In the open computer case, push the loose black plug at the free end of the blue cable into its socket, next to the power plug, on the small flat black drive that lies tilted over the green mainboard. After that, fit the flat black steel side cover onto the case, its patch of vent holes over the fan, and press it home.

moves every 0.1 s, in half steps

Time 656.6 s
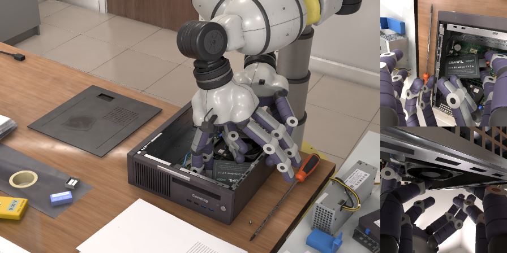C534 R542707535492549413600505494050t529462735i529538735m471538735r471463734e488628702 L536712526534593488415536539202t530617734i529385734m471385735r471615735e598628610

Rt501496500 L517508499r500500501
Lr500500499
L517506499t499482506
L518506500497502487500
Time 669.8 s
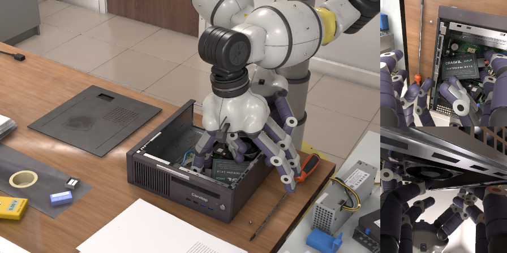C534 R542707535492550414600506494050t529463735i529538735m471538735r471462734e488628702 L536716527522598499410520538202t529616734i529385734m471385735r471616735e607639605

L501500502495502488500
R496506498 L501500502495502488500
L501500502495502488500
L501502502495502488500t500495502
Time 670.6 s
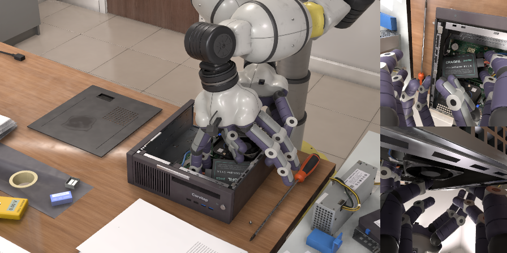C534 R542707535492550414600506494050t529463735i529538735m471538735r471462734e488628702 L535714528529595493412529538202t530615734i529385734m471385735r471616735e601636609

Lr500499500
L506506501496500493500
hold
L506508501
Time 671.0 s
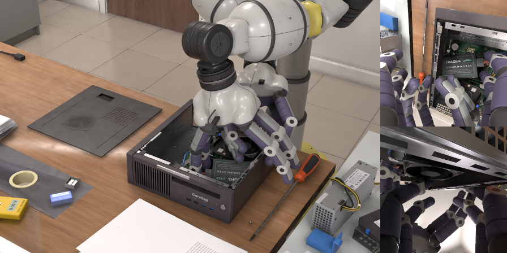C534 R542707535492550414600506494050t530463734i529538734m471538735r471462734e488628702 L535714528530595492412531538202t530615735i529385734m471385735r471616734e601636609

Lr500498500
hold
Rt500497501 L507508499498500491500
R494506499 L508508501
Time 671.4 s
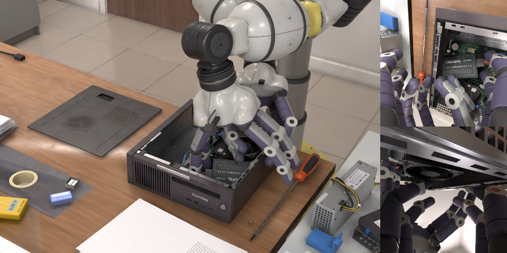C534 R542707535492550414600505494050t529462734i529538734m471538735r471462734e488628702 L535714528530595493413531537202t530615735i529385734m471385735r471616734e600636610

Lr500498501
R494506499 L510510499498502491500
R493506501i500497500 L510510499497502490500t499496502
Lr500497502
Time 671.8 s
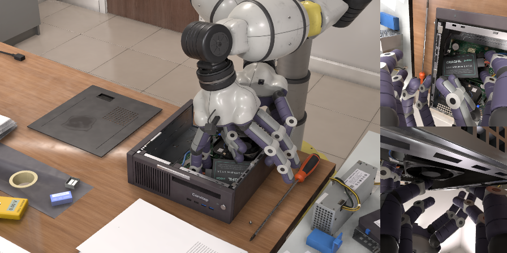C534 R542707536492550414600505494051t529463734i529539735m471538735r471462734e487628702 L535713528531595492413532537202t529617734i529385734m471385735r471617734e600636609

L510512499t499494502
Rt501497501
Lr500496502
Ri500496499 Lt500493502
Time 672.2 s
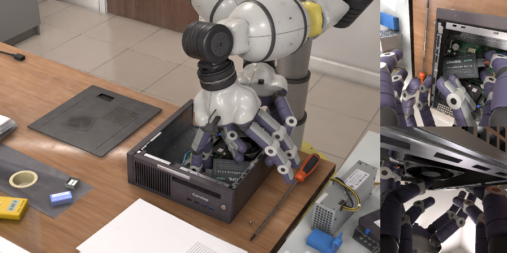C534 R542707536492550414600505494050t529463734i529539735m471538735r471462734e487628702 L536713528530595492413531537202t529617734i529385734m471385735r471617734e601636609

Lr500495502
R492506499 Lt500493502
hold
L508512501t499492503
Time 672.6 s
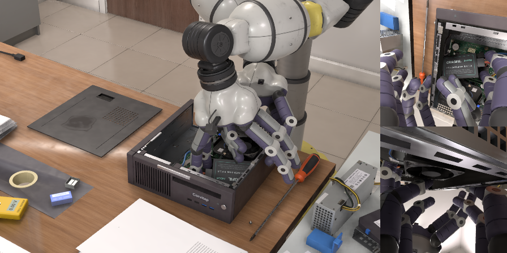C534 R542707536492550414600505494050t529463734i529539735m471538735r471462734e487628702 L536714528530595493413531538202t530616734i529385734m471385735r471617735e601636609

Rt501496502i500495499 Lr500494502
L510512499495500488500r500494501
hold
hold
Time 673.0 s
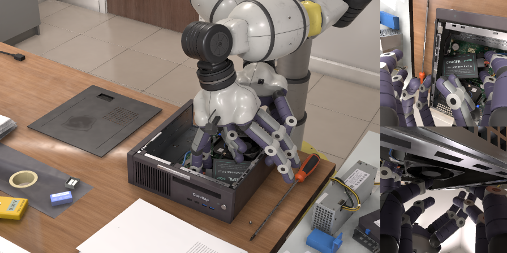C534 R542707536492550414600505494051t530462735i529539735m471538735r471462734e487628702 L536713528531595492413532537202t529616735i529385734m471385735r471615734e600636609

R489506499 L513514500495502488500r500495502
Rt501497500 Lt500492502
Ri500494498
L514516498497500487500t500491503
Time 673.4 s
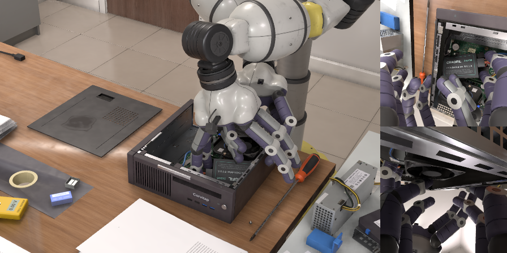C534 R542707536492550414600505494051t530462735i529539735m471538735r471462734e487628702 L536713528531595492413532537202t530617734i529385734m471385735r471616734e602637609

hold
Ri500493498
Rt500497500 Lt499490503
Ri500492498
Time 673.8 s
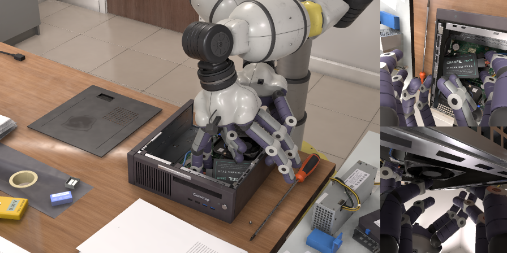C534 R542707536492550414600505494051t530463734i529539735m471538735r471462734e487628702 L536713528531595492413532537202t529617734i529385734m471385735r471616734e601636609

Rt500497501 Lt500489503r500494503
hold
Ri500492498
hold
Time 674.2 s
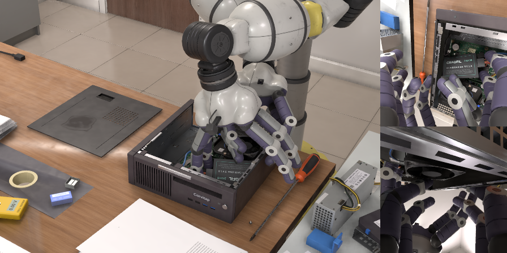C534 R542707536492550414600505494051t529462735i529539735m471538735r471462734e487628702 L536713528531595493413531537202t530616734i529385734m471385735r471615735e601636609

R489506499i500491498 Lt499489504
L513514500493502485500
R487506500 L514514498
Ri500490498
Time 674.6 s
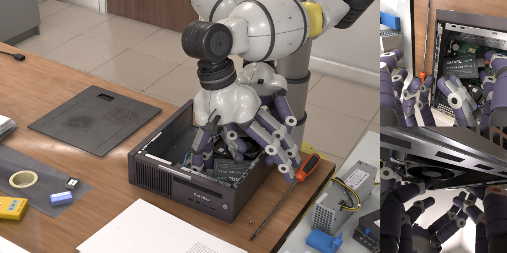C534 R542707536492550414600505494051t529462735i529539735m471538735r471462734e487628702 L536713528531595492413532537202t529616734i529385734m471385735r471616735e601637609

L514516498496500485500r500494502
R486506499 L514516498
L514516498t500488503r500494501
R486506499i500489498
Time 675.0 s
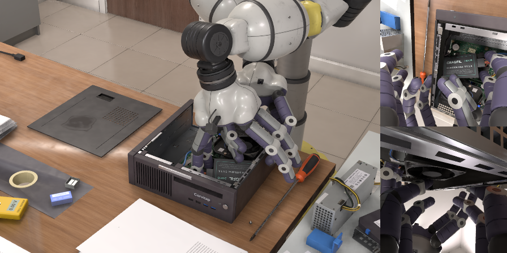C534 R542707536493550414600505494051t529462735i529539735m471538735r471462734e487628702 L536713528532595492413532537202t529616734i529385734m471385735r471616734e600636609

L516516497
hold
Ri500488498 Lt499488504r500493503
hold
Ri500487497 L514516498t499487504
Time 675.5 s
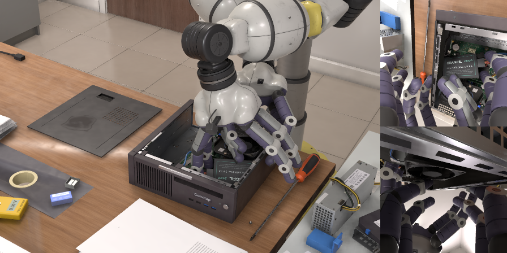C534 R542707536493550414600504494051t529462735i529539735m471538735r471462734e487628702 L536713528532595492413532537202t529616734i529385734m471385735r471616734e601636609

hold
L514516498494500484500
hold
R483506498i500487497 L517516499
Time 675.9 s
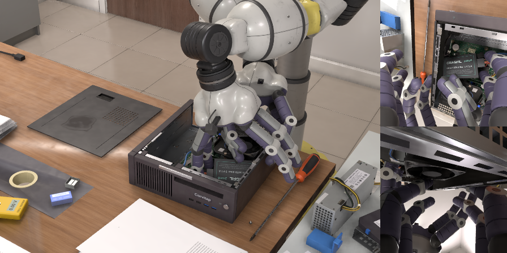C534 R542707536493550414600504494051t529462735i529539735m471538735r471462734e487628702 L536713528532594492413533537202t529616734i529385734m471385735r471615734e599635610

Lt500487504
Ri500486496 L519516497493502482500
R482506500 Lr500492503
Rt501497500 L520516499r500492503
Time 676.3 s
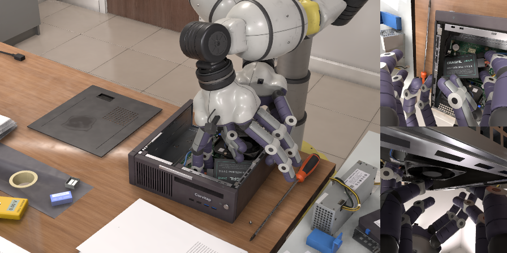C534 R542707536493550414600504494051t529463735i529540735m471538735r471462734e486628702 L536713528533594492414534537202t530616734i529385734m471385735r471616734e599635610

Ri500485496
Lt499486505
Rt501497501i500485496
Ri500484496 Lt499485505
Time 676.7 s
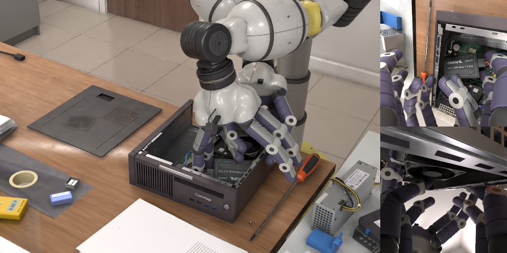C534 R542707536493550413600504494051t530462734i529539735m471538735r471462734e486628702 L537713528533594491413534537202t530617735i529385734m471385735r471615735e600636609

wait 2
L517518499494500484500
Ri500483495 Lt499484505
Lr500495501
Lt498484504r500496501
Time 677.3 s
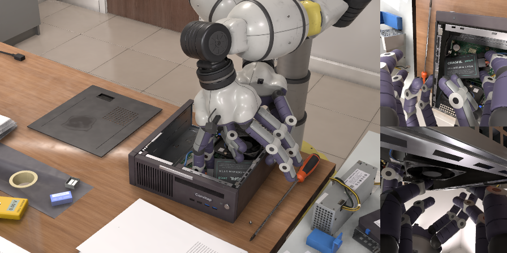C534 R542707536493550414600504494051t530462734i529539735m471538735r471462734e486628702 L537713528533594491414534537202t530616735i529385734m471385735r471614735e600636609

L517516499t498484504
Ri500483495 L519514497t499483504
L519514497494500484500r500497501
Ri500482495
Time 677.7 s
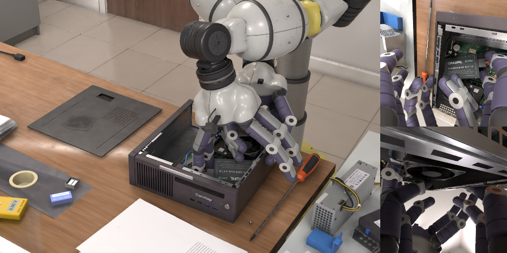C534 R542707536493550414600504494051t530462734i529539734m471538735r471462734e486628702 L537713528533594491414534537202t529617734i529385734m471385735r471614735e600636610

hold
Rt501498501 L519514497
Lt499482505r500498502
hold
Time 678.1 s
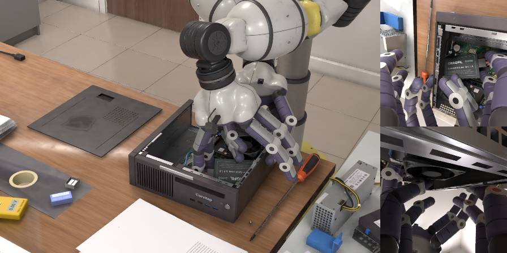C534 R542707536493550414600504494051t530462735i529539734m471538735r471462734e486628702 L537713527534594491414535537202t529617734i529385734m471385735r471614735e600636610

L517514499
Ri500481495 Lr500498501
Lt499481505
Lt499481506r500498500
Rt500497501 L517514499494500484500
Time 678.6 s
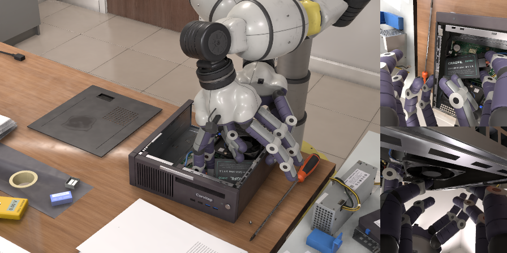C534 R542707536493550414600504494051t530462735i529539734m471538735r471462734e486628702 L537712527534594491414535537202t530616734i529385734m471385735r471614735e600636610

hold
L519512497t499481505
Ri500480495 Lt499481505r500499500
L520512499
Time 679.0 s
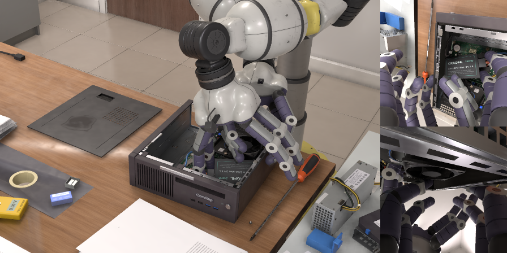C534 R542707536493550414600504494051t529462735i529539734m471538735r471462734e486628702 L537712527534593490414536537202t530616734i529385734m471385735r471615735e600636610

L520510499t499480505
hold
Rt501498500 L519512497497500484500
Ri500480495 Lt498479506r500499501
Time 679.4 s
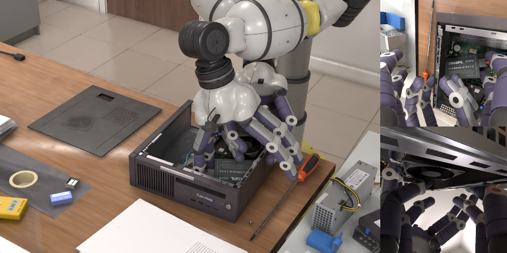C534 R542707536493550414600504494051t529462735i529539734m471538735r471462734e486628702 L537712527535593490414536537202t530617734i529385734m471385735r471614734e599635610

Lr500500501
hold
hold
Ri500480495
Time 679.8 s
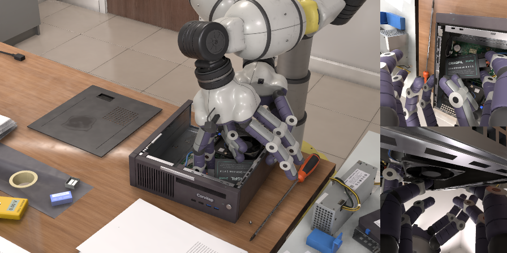C534 R542707536493550414600504494051t529462734i529538734m471538735r471462734e486628702 L537712527535593490415536537202t529617734i529385734m471385735r471615735e599635611

L520512499t499478506r500500499
R477506498 L521512500496498485500
Rt501498501 Lr500501499
R476506499i500479495 L522512498496500485500r500501500
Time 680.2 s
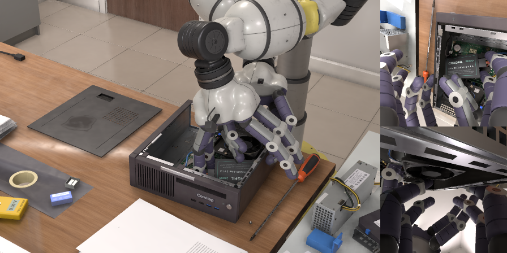C534 R542707536493550414600504494050t529462734i529539735m471538735r471462734e486628702 L537712528536593490414537536202t529617734i529385734m471385735r471615734e599635610

Rt501498501 L523512496
L524512498497500484500t499478507
hold
Lt498476507
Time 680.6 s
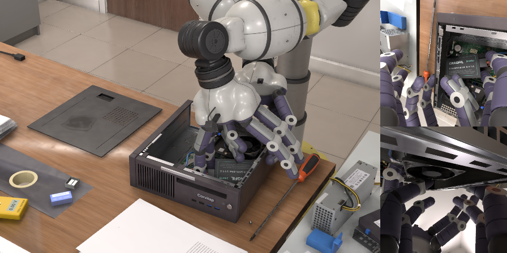C534 R542707536493550414600504494050t530463735i529539735m471538735r471462734e486628702 L538712527536593489414537536202t530618734i529385734m471385735r471616734e600636610

Ri500478494
Rt501497501i500477494
Lt498475507
Rt501496501
Lr500499501
hold
Ri500476493 L520512499
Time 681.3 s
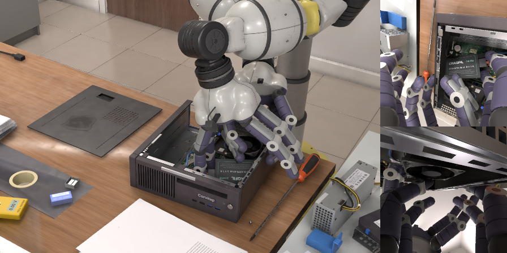C534 R542707536493550414600504494050t530463735i529539735m471538735r471462734e486628702 L538712527536593489414537536202t530617734i529385734m471385735r471616735e600636610

R477506498 Lt498475506
L518512500r500499500
R479506497 L517512499
R480506498t500496500 L517512499497500487500
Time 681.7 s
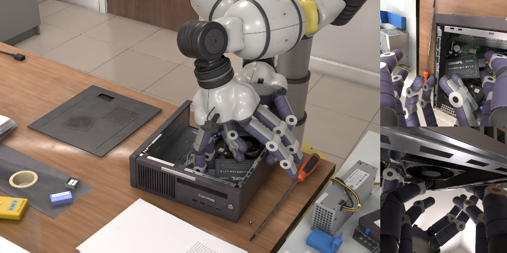C534 R542707536493550414600504494050t530463735i529538735m471538735r471462734e486628702 L537712527536593490414537536202t529615735i529385734m471385735r471614735e598635611

R480506498
R482506497 L518512500r500501499
Rt501497501 L516510500r500502499
R480506498 L516510500498500488500t499479505
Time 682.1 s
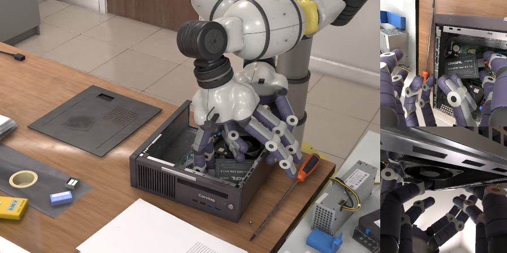C534 R543707536493550414600504494050t529461734i529537734m471538735r471462734e486628702 L537712528536593489414537536202t529613735i529385734m471385735r471613735e599635611

Lr500503499
R483506498 L517510499t499481505r500503499
Ri500479494 L514508498498500488500
R483506498t501499501i500480494e498492501 L513508500t499482505r500503499
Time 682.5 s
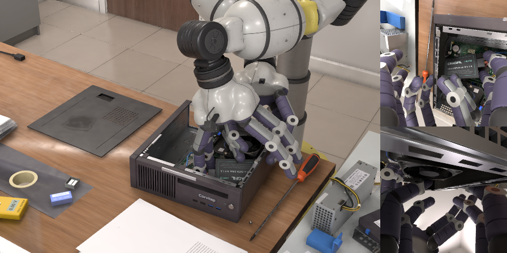C534 R543707536493550414600504494050t529461735i529536734m471538735r471462734e487628702 L537712528535593490414537536202t529613735i529385734m471385735r471614735e599635610

R485506497e498494501 L513508500
L513508500498500491500t499484505r500503500
R485506497t501500500i500481494 L511508501t499484504
R487506497i500482494 L512508498t499486504r500501500
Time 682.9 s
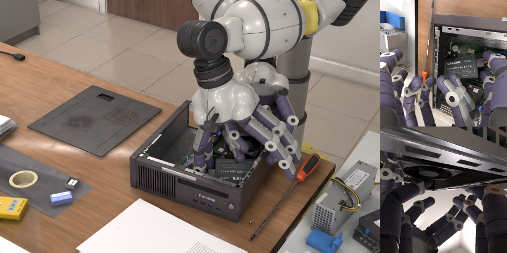C534 R543707536493550414600505494049t530460735i529535734m471538735r471462734e487627702 L537712528535593490414536536201t530612736i529385734m471385735r471617734e599635610

Rt500501500i500483495 L510506499499500490500t499487503
Rt500502500 L508506501t499488503r500499500
R489504499i500484496 Lt498489503
Rt501502500 Lt498490503r500499500
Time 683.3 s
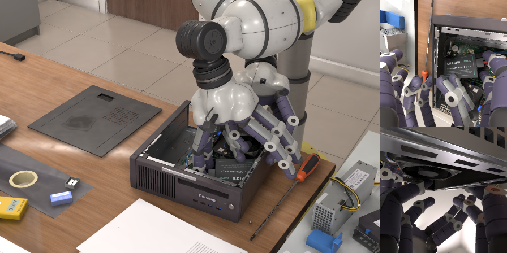C534 R543707536492550414600505494049t529460735i529535734m471538735r471462734e487627702 L536712528536593490414537536201t529612736i529385734m471385735r471617734e597634612

Rt501503499i500485496 L510506499499502493500t499491502
Lr500499500
Ri500486496 Lt499492502
Rt501503499i500486497 Lt499492502
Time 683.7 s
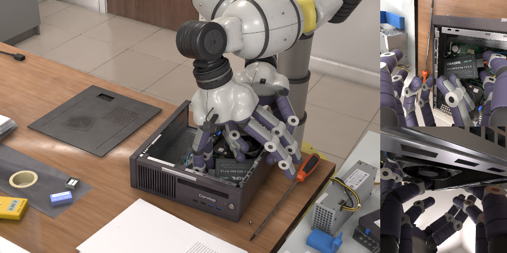C534 R543707536492550414600505494049t530461735i529535734m471538735r471462734e487627702 L537712528536593490414537536202t529612735i529385734m471385735r471616734e597634612

Ri500487497 Lt499493502r500499501
Rt500504499 Lt499494502
R490506498i500488497 L507506502r500498501
Lt499494502
R492504499 L504506502
Ri500489498 L504504502499500496500t499495502
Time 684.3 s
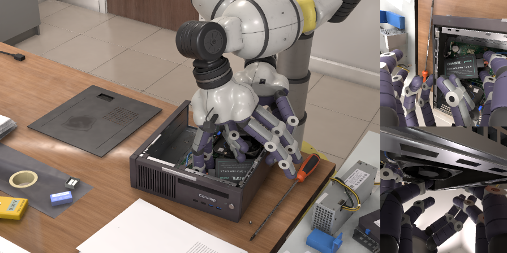C534 R543707536492550414600505494047t529463734i529535734m471538735r471462734e487627702 L537712528536593490414537536202t529613735i529385734m471385735r471616735e596633612

R493504498 L504504502r500498500
R494504499i500490498 Lt500497501r500499500
R494504499 L501502502r500501500
R494504499t501502500i500492498 L501502502500502497500t500497501
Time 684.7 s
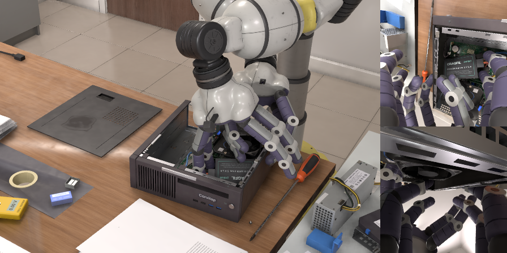C534 R543707536492550414600505494046t529463734i529535734m471538735r471462734e487628702 L536712528536593490414537536202t529613736i529385734m471385735r471615735e597634612

Lr500501500
Rt501501500i500493498 L501504502t500499500
R496502501i500494498 L498502501t500499500
Rt500501500i500495499 L498502501
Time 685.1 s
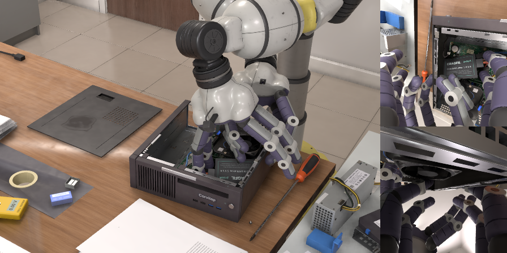C534 R543707536492550414600505494046t530463735i529535734m471538735r471462734e487628702 L536712528535593490414536536202t529613735i529385734m471385735r471616735e597634612

R497504500 L498500501502500499500t500501500
Ri500496499
R498502501 Lt500502499
Ri500497499 Lt500502499
